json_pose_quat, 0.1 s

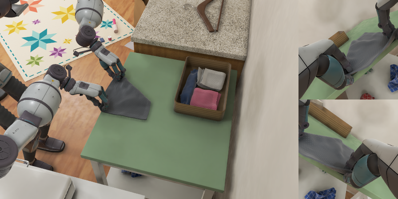R 579 -57 20, 34 0 -94, 94 0 34, 2, tips 22 47 152, 30 69 154, 6 71 154. L 588 137 19, 32 -11 -94, -90 29 -33, 9, tips 21 -42 153, 29 -72 155, 6 -72 155. Camera 1004 -855 1079, -16 63 -76, 97 23 -1
{"right": {"position": [0.579, -0.057, 0.020], "rotation": [0.120, 0.695, 0.698, 0.122], "gripper": 0.002, "thumb": [0.022, 0.047, 0.152], "index": [0.030, 0.069, 0.154], "middle": [0.006, 0.071, 0.154]}, "left": {"position": [0.588, 0.137, 0.019], "rotation": [0.097, -0.581, 0.796, -0.139], "gripper": 0.009, "thumb": [0.021, -0.042, 0.153], "index": [0.029, -0.072, 0.155], "middle": [0.006, -0.072, 0.155]}}

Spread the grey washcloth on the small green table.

{"right": {"position": [0.580, -0.057, 0.021], "gripper": 0.000, "thumb": [0.023, 0.055, 0.150], "index": [0.030, 0.061, 0.151], "middle": [0.006, 0.067, 0.153]}, "left": {"position": [0.588, 0.138, 0.020], "rotation": [0.096, -0.581, 0.796, -0.139], "gripper": 0.000, "thumb": [0.022, -0.052, 0.150], "index": [0.029, -0.063, 0.152], "middle": [0.006, -0.068, 0.153]}}
